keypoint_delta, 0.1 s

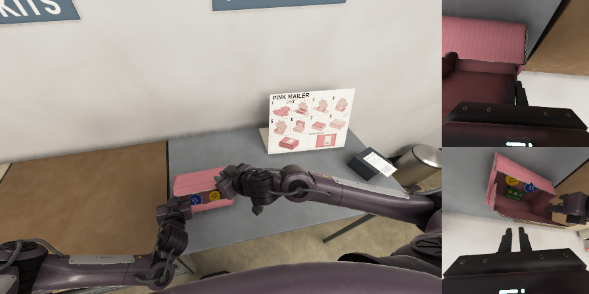R -3 546 317, -49 69 53, -73 0 -68, 14. L -170 658 304, -18 47 86, -98 0 -21, 2. Base. Head -12 50. Camera 772, 0 77 63, 100 0 0

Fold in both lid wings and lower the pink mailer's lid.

R495509489498503496499502495 L499500500490501498513500503 B500500500
